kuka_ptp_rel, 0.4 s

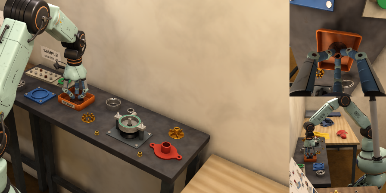R joints -29 28 94 -6 50 41, 443 250 31, 0 -1 -100, 99 -14 0, 15, tips 0 -15 146, 13 8 145, -14 8 146. Torso joints 232. Base. Camera -273 -872 855, 60 60 -53, 73 -68 5

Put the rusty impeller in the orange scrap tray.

GRIP(19.2)
SET_thumb({thumb_x 0.0, thumb_y -37.5, thumb_z 24.4})
SET_index({index_x 40.2, index_y 24.0, index_z 37.2})
SET_middle({middle_x -40.3, middle_y 25.1, middle_z 37.3})
